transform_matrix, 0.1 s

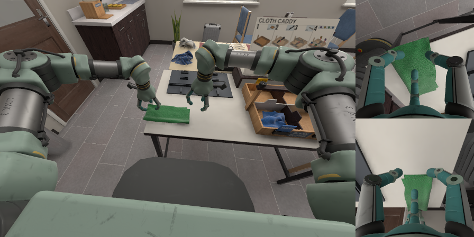R 540 -62 98, 2 0 -100, -84 54 -2, 59, tips 0 -38 147, 32 19 147, -32 18 147. L 548 195 49, 13 0 -99, 97 19 13, 51, tips 0 34 147, 29 -17 147, -29 -17 147. Base. Head 5 52. Camera 102 7 531, 61 5 -79, 9 -100 0
right matrix: -0.542 -0.840 0.022 0.540 -0.840 0.542 0.000 -0.062 -0.012 -0.019 -1.000 0.098; gripper: 0.059; thumb: 0.000 -0.038 0.147; index: 0.032 0.019 0.147; middle: -0.032 0.018 0.147
left matrix: -0.188 0.974 0.129 0.548 0.982 0.190 0.002 0.195 -0.023 0.127 -0.992 0.049; gripper: 0.051; thumb: 0.000 0.034 0.147; index: 0.029 -0.017 0.147; middle: -0.029 -0.017 0.147
base: 0.000 0.000 0.000
head: 0.086 0.908

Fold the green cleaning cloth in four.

right matrix: -0.637 -0.771 0.004 0.535 -0.771 0.637 -0.004 -0.076 0.000 -0.005 -1.000 0.108; gripper: 0.060; middle: -0.033 0.018 0.147
left matrix: -0.230 0.963 0.137 0.538 0.973 0.232 -0.001 0.192 -0.032 0.133 -0.991 0.049; thumb: 0.000 0.033 0.147
